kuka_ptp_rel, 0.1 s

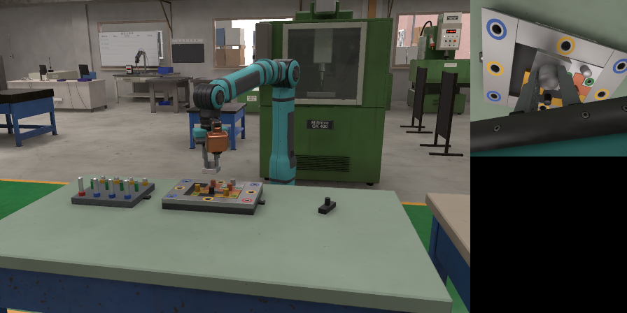R joints 11 -5 105 0 80 -51, 590 -103 965, 0 0 -100, -64 77 0, 26. Camera 1772 459 1331, -90 -36 -26, -37 93 -1

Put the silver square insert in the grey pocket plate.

PTP_REL {A1 0.61, A2 0.61, A3 -0.27, A4 0.16, A5 -0.26, A6 -1.51}
GRIP(20.5)
